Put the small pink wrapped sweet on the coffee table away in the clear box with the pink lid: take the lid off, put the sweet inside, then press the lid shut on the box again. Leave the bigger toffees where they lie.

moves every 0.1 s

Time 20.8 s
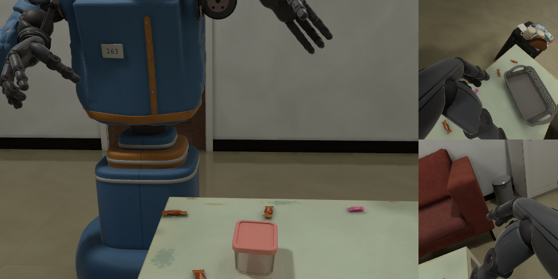C516 R423524430569561462446508416096t517487622i529606624m506607625r482607621e343533500 L555498454539564433442460428096t517513622i529394624m506393625r482393621e567427515

R500499501 L500498501
Lm500502500
Lm500519499r501511502
R499498501 Lm500544486r504542495
Li500501500m500554464r505563468
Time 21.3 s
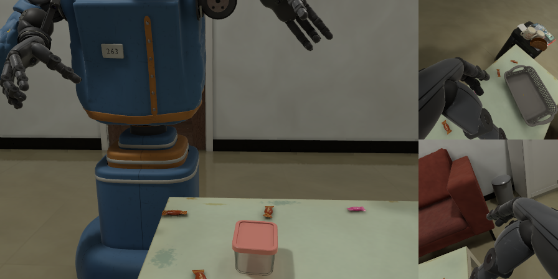C516 R423524430569561462446508416096t517487622i529606624m506607625r482607621e343533500 L555498454539564434442461428085t517513622i529394624m506428616r485424620e568427515

Lm500540458r503550450
Lm500517470r501522458
hold
Lm500501494r500501493
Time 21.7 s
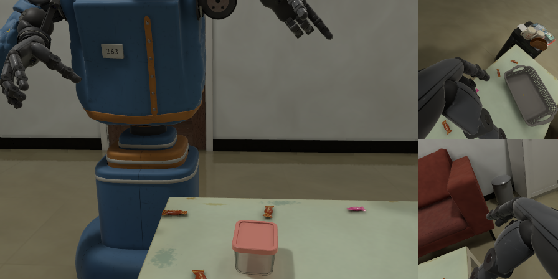C516 R423524430569561462446508416096t517487622i529606624m506607625r482607621e343533500 L555498454539564433442461428071t517513622i529395624m506456579r487461571e568427515

Lm500500496r500500495
L499499501m500500497r500499496
L499501501499499502500
L498505501499498505500
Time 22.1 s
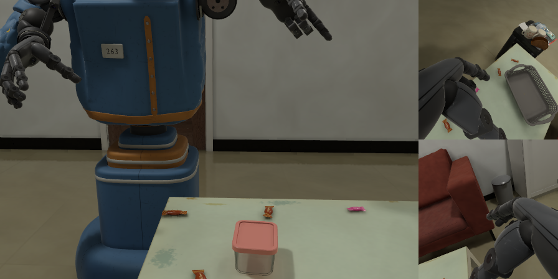C516 R423524430569561462446508416096t517487622i529606624m506607625r482607621e343533500 L554499454538564433444459428071t517513622i529395624m506456575r487460567e568428515

L496509501498497508500
L494513500497496510500
L493517500497495513500e508511499
L491520499497493517500e510514501
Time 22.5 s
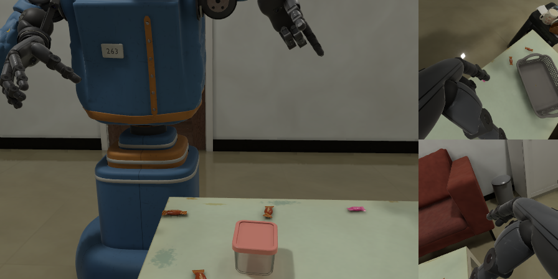C516 R423524430569561462446508416096t517487622i529606624m506607625r482607621e343533500 L552506454531567433457447427071t517513622i529395624m506456575r487460567e571432516

L488522499496491520500e512519502
L485525498495490522500e514524502
L481525498495488525500e515527503
L478525497495486528500e515529504
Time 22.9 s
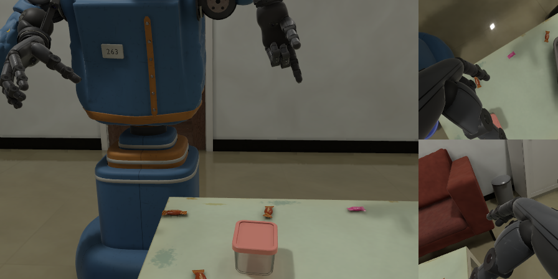C516 R423524430569561462446508416096t517487622i529606624m506607625r482607621e343533500 L544518452518571432492432427071t517513622i529395624m506456575r487460567e577442518

L475525496495484530500e515533505
L473523494495482531500e514536506
L471520492496479533500e513539507
L469516490497477536500e511542508
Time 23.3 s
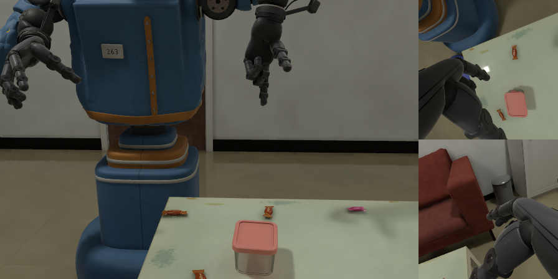C516 R423524430569561462446508416096t517487622i529606624m506607625r482607621e343533500 L531528448504572430545436438071t517513622i529395624m506456575r487460567e584458521

L469513489498476538500e509545510
L471509487499474539500e507548510
L474505484501473539500e503548512
L477502482502472541500e500549513
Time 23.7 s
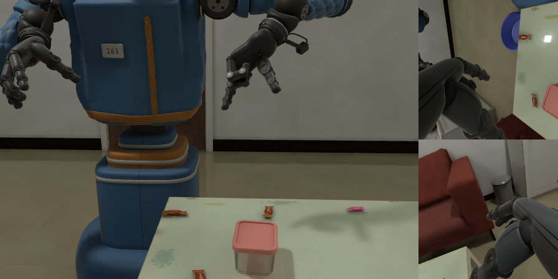C516 R423524430569561462446508416096t517487622i529606624m506607625r482607621e343533500 L519532441491570429592478467071t517513622i529395624m506456575r487460567e587478526

L482500481503470542500e496551515
L488499480505470542500e492552515
L494499479506470543500
L500501478507469543500
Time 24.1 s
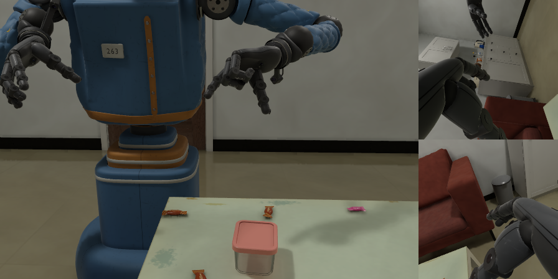C516 R423524430569561462446508416096t517487622i529606624m506607625r482607621e343533500 L514532431480566427590541513071t517513622i529395624m506456575r487460567e583500533

L507504479508469543500
L512507482508470542500
L516513485508471541500
L519519487509471541500
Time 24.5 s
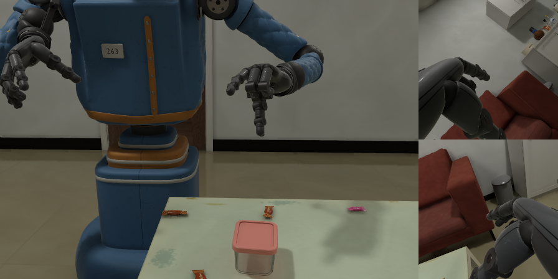C516 R423524430569561462446508416096t517487622i529606624m506607625r482607621e343533500 L520537423473560425535579551071t517513622i529395624m506456575r487460567e574520540

L520524491509471540500e467541514
L520529496509472538500e468534513
L518534501509473536500e466531512
L515538505509473534500e465529511
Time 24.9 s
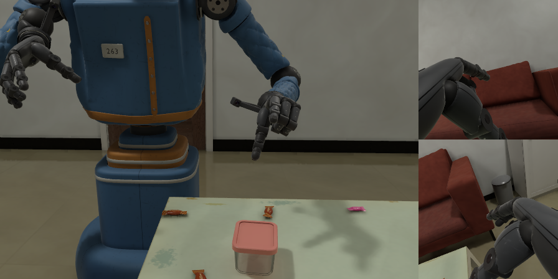C516 R423524430569561462446508416096t517487622i529606624m506607625r482607621e343533500 L528551421472554421465571561071t517513622i529395624m506456575r487460567e559536547

L512541509509474531500e465525510
L508541512509476529500e465522509
L504541515509478527500e466519508
L500540517509479525500e467516507
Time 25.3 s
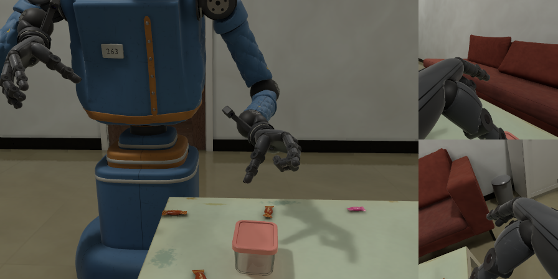C516 R423524430569561462446508416096t517487622i529606624m506607625r482607621e343533500 L532570427477554419420537547071t517513622i529395624m506456575r487460567e544546552

L497538518508480522500e469513506
L494535519508482519500e472511505
L491531519507484517500e475509504
L491526517507486514500e477507503
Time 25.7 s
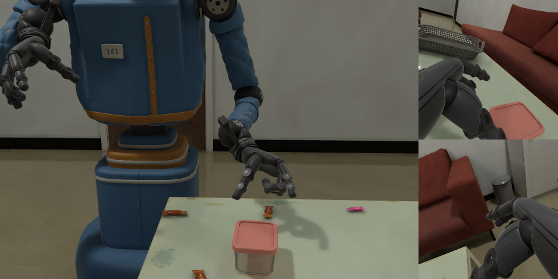C516 R423524430569561462446508416096t517487622i529606624m506607625r482607621e343533500 L529585434483557419404507526071t517513622i529395624m506456575r487460567e531551555

L491522515506488512500e480505502
L491518513505491510500e484504501
L493513511504493507500e488503501
L495509508503495505500e492502500
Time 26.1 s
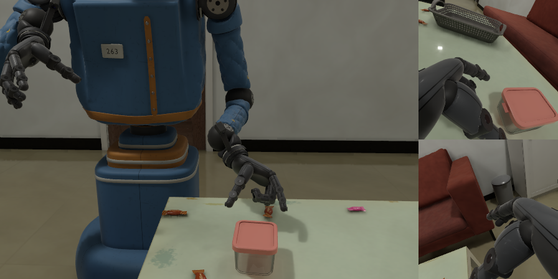C516 R423524430569561462446508416096t517487622i529606624m506607625r482607621e343533500 L525593440485560421401493513071t517513622i529395624m506456575r487460567e524552556

L497504505501497503500e495501499
L499501502
hold
hold
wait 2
